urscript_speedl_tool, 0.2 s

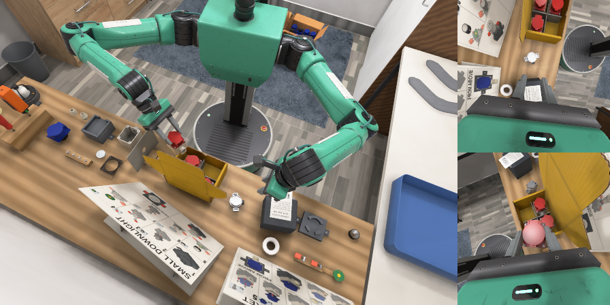R -158 745 459, 51 78 -36, -59 0 -81, 45. L 140 710 267, -29 95 13, 41 1 91, 30. Base. Camera 964, 4 88 47, 100 -5 0

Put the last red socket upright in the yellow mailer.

speedl(in_tool([0.130, -0.065, 0.181, 0.37, 0.00, -0.51]), a=5) # right
rq_move(172) # right
speedl(in_tool([0.000, 0.000, 0.000, 0.00, 0.00, 0.00]), a=5) # left
rq_move(185) # left
set_base([0.000, 0.000, 0.00])
